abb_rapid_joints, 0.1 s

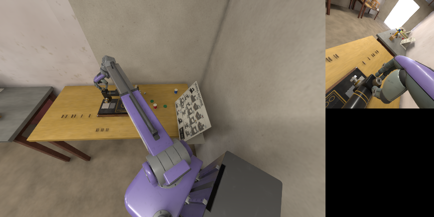R joints 23 94 228 35 -81 -70, 770 -185 1050, 1 0 -100, 70 72 0, 24, tips 15 28 122, 24 67 123, 6 67 123, -8 32 78, -18 32 70. Torso joints 697. Base. Head -55 52. Camera 0 109 1669, 35 -50 -79, -82 -58 0
MoveAbsJ [22.9,94.4,228.2,34.6,-80.7,-70.4], vmax, fine, tool0;
g_MoveTo 24.2;
Set_thumb [14.8,28.0,121.8];
Set_index [23.7,67.2,122.7];
Set_middle [6.1,67.2,123.1];
Set_ring [-8.3,31.6,78.1];
Set_little [-18.1,32.2,70.2];
Set_torso [696.5];
Set_base [0.0,0.0,0.0];
Set_head [-54.9,52.1];

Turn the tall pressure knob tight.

MoveAbsJ [22.9,94.4,228.5,34.6,-80.6,-70.0], vmax, fine, tool0;
g_MoveTo 20.6;
Set_thumb [14.8,31.0,121.8];
Set_index [23.7,65.8,122.7];
Set_middle [6.1,63.7,123.1];
Set_ring [-8.3,31.5,77.7];
Set_little [-17.9,32.4,70.6];
